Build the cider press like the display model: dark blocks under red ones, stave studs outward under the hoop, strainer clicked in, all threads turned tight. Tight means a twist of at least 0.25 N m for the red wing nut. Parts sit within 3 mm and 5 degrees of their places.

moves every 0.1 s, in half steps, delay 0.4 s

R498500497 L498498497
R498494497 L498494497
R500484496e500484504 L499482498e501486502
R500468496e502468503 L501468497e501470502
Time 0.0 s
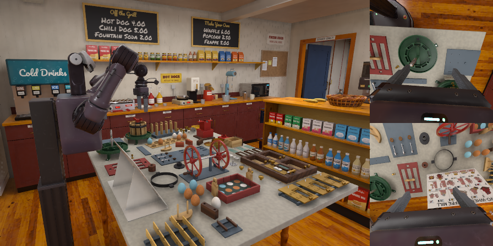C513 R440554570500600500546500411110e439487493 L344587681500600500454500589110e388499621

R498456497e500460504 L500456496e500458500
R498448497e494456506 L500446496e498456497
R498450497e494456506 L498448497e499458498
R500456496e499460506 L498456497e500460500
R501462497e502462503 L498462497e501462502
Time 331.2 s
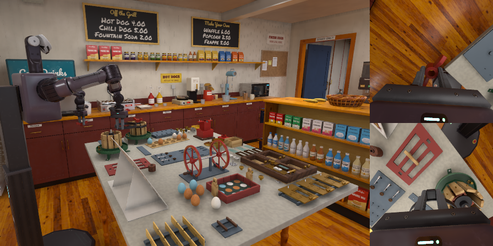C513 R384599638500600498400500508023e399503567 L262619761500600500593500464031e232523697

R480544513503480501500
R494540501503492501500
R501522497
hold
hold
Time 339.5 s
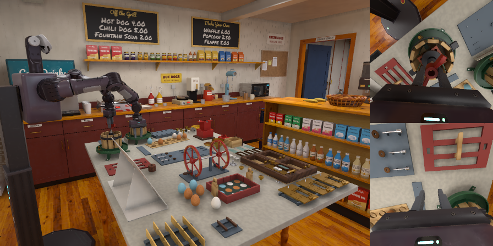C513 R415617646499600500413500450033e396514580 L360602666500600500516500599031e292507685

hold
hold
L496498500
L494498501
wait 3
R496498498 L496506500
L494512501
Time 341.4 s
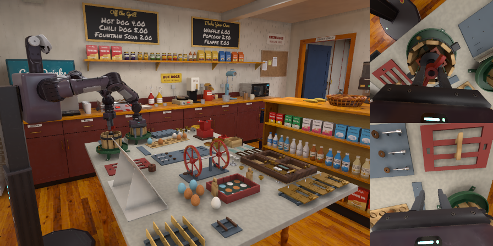C513 R415617646499600500413500450033e396514580 L359606667500600500516500599032e292509685

L494506499500572500500e508484490
L494506499500592500500
L494506499500604500500
L494506499500606500500e513476483
L494506499500608500500
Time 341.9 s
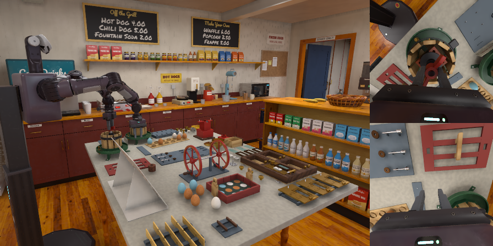C513 R415617646499600501413500450033e396514580 L359606667500600500533500594031e293508685

L494506499500608500500
L494506499500608500500
L494506499500608500500e512492488
L494506499500608500500e509502495
R497498499 L494506499500606500500e508508498
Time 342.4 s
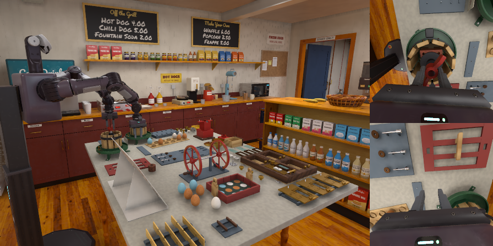C513 R415617646499600500413500450033e396514580 L359606666500600500596500529031e294501681

L494506499500606500500e506510499
L496506498500608500500e506508499
L496506498500604500500e509504495
L496506498500594500500e507512500
L496506498500574500500
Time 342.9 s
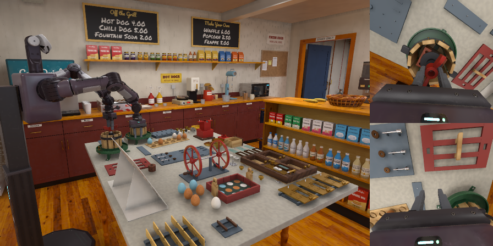C513 R415617646499600500413500450033e396514580 L359607666500600500575500434031e295497679

L496506498500550500500
L496506498500526500500
L496506498500510500500
hold
hold
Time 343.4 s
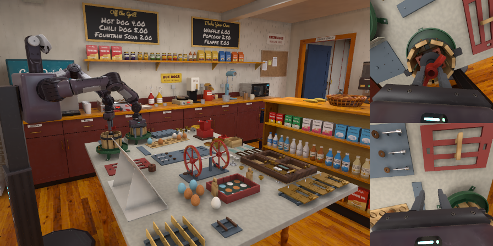C513 R415617646499600500413500450033e396514580 L359607667500600500496500400031e295497679

L496508498500500500540
L496508498500500500540
L496508498500500500540
L496508498500500500540
L497504499500500500540
L497498499502500499540
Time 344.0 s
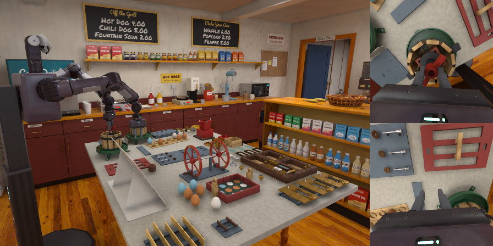C513 R415617646499600500413500450033e396514580 L359607667500600500485500401031e296497678

L497496499502500499540
L497496499500500500539
L497498499
hold
hold
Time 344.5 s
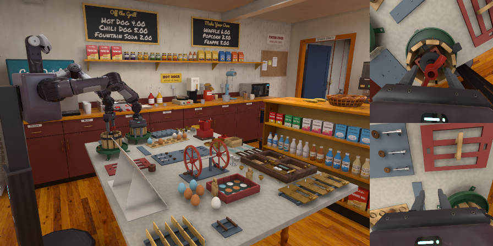C513 R415617646499600500413500450033e396514580 L359608666500600500484500401071e296497678

hold
R505498490 L499494510
R521498473e509514488 L501484528e493512511
R541498456e515516472 L492484533500496500500e484514519
R555500440 L473492521500490500500e476510522
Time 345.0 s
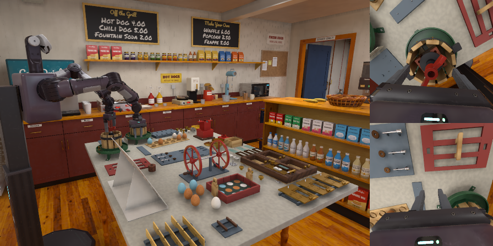C513 R415617646499600500413500450033e396513580 L359608666500600500485500401110e296497678

R553500441 L454498521500484500500e464502525
R538498455 L442498536500476500500
R521496473499500498500 L448498553500470500500
Re500510504 L468500567500468500500e466526528
L496500566500468500500e489530516
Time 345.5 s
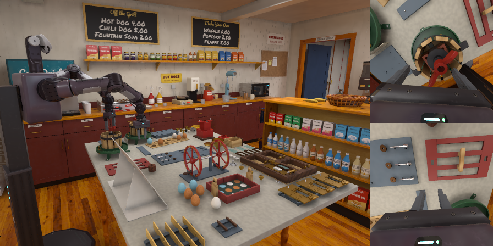C513 R425617635499600500413500450033e400515572 L356605673500600500490500401110e292498682

L523502552500470500500
L542500530500470500500
R500498496 L553498505500470500500
L549498477502470499500
L541500451502470499500
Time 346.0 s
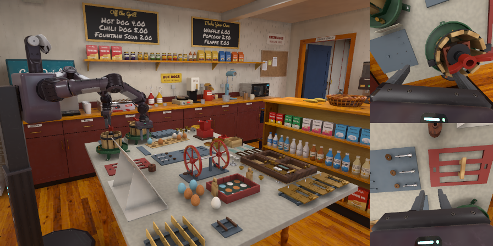C513 R430616631500600500413500450033e402515568 L349605688500600499518499402110e281501689

L520500434500468500500
L497500422500468500500
L469500423500470500500
L446500432500470500500e476496515
L427500451499470498500e462494521
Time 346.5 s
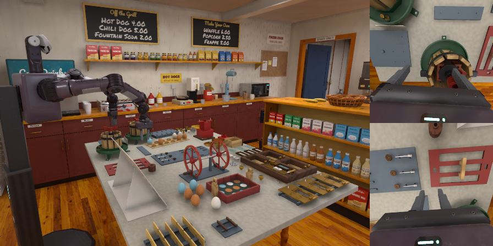C513 R430617631500600500413500450033e402515568 L361606684500600500546500411110e291506685

L416500474499470498500e447500528
L417500499498470501500
L428500524498470501500
L448500541498470501500
L473500555500470500500
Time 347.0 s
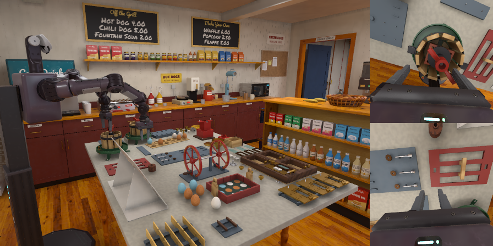C513 R430617631500600500413500450033e402515568 L350606667501600500570500429110e286506688

L500500554500470500500
L526500545500470500500
L546500525501470502500
L559500501501470502500
L563500473502468499500
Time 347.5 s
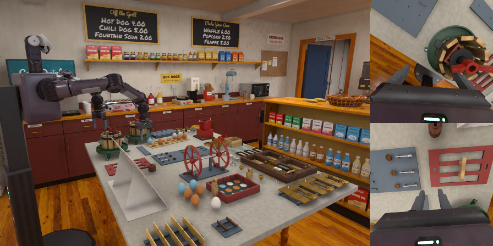C513 R430616631500600500413500450033e402515568 L336606676501600500588499452110e271507695

L556500449502468499500e561508474
L537500430500470500500
L517498417500470500500e542498476
L491500414501470497500e524492485
L465500421499470498500e503498498
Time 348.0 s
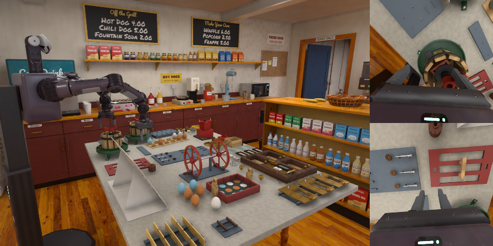C513 R430617631500600500413500450033e402515568 L350607677500600500598500480110e281510692

L445500438499470498500e488506507
L432500462500470500500e473498514
L430500489498470501500e462496519
L437500516498470501500
L455502537500470500500
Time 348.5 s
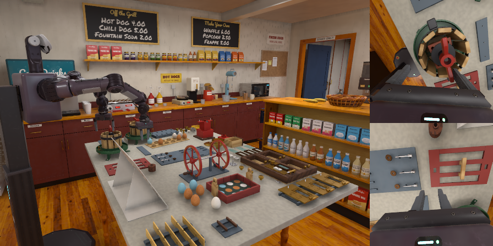C513 R430617631500600500413500450033e402515568 L350607656500600500600500509110e289510688

L479502550500470500500
L508500554498468501500
L535500549500468500500
L558500533500470500500
L572500510500470500500e561500474
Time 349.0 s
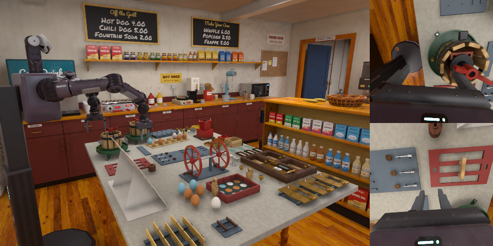C513 R430616631500600500413500450033e402515568 L335607659500600500593499537110e278510693

L577500483502470499500e574492464
L573498458502470499500e575498458
L555498438500470500500e568508458
L535498424500470500500e553512465
L512498420501470497500e541496468
